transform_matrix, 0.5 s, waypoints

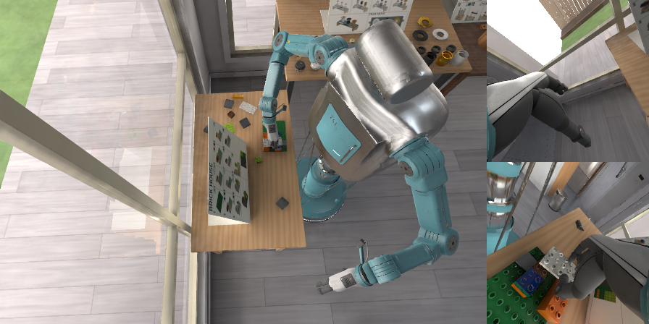R 257 -219 64, 0 0 -100, 32 95 0, 20, tips 17 23 107, 17 70 108, 7 45 63. L 400 439 282, 0 0 -100, -100 0 0, 96, tips 15 12 123, 21 -106 124, 4 -106 125. Base. Camera 648 279 1332, -15 -34 -93, -89 45 -2
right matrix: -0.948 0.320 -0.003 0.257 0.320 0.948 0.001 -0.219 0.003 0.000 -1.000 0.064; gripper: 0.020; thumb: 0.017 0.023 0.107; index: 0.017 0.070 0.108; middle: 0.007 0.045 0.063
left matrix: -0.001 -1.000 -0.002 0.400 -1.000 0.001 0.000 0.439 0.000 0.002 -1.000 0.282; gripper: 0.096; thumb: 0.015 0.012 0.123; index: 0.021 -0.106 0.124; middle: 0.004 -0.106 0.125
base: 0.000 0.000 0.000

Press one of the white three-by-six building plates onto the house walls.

right matrix: -0.911 0.412 -0.004 0.261 0.412 0.911 0.000 -0.215 0.003 -0.002 -1.000 0.059; gripper: 0.004; thumb: 0.017 0.029 0.105; index: 0.018 0.063 0.105
